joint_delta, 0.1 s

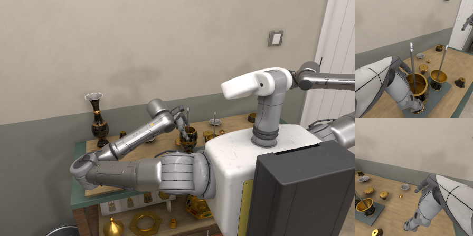R joints 50 108 -42 134 96 -38 60, 531 -324 1036, 0 50 -87, 100 0 0, 59, tips 10 0 134, 16 102 136, 7 47 80, -11 44 71. L joints 48 54 -39 137 61 -70 73, 531 63 941, -18 -47 -86, -94 34 0, 50, tips 11 -6 134, 16 -96 135, 7 -48 67, -11 -47 60. Torso joints 605. Base. Camera -466 381 1593, 85 -23 -48, -27 -96 -3

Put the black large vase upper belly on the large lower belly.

R500500500500500500500499t500500500i500500500m500500500r500500500 L494497494499488502497485t502469497i502531497m500500500r500501500
